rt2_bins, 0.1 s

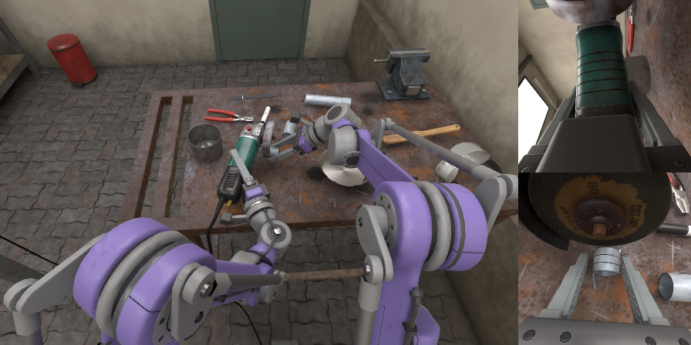R 581 -91 24, 24 65 -72, 94 -34 1, 46. L 492 29 95, 94 34 1, 0 4 -100, 60. Camera 34 -5 665, 59 -4 -80, -7 -100 0

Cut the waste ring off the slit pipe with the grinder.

0 128 128 128 128 128 128 109 128 128 128 128 128 128 95
